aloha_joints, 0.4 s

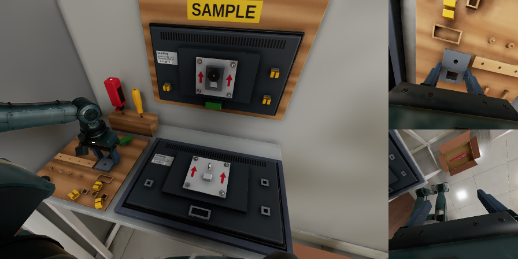R joints 107 78 -74 126 -67 114 -127, 305 -325 317, 0 0 -100, 0 -100 0, 110. L joints 70 85 -93 99 85 -67 25, 366 481 24, 0 -1 -100, -17 99 -1, 53. Torso joints 394. Base. Head 24 41. Camera 106 34 530, 69 31 -66, 41 -91 0
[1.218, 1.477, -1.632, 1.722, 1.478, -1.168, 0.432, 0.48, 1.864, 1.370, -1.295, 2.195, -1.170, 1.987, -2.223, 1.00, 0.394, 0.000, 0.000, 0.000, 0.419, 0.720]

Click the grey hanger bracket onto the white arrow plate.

[1.264, 1.484, -1.576, 1.807, 1.476, -1.274, 0.306, 0.41, 1.864, 1.370, -1.295, 2.195, -1.170, 1.987, -2.224, 1.00, 0.394, 0.000, 0.000, 0.000, 0.419, 0.720]
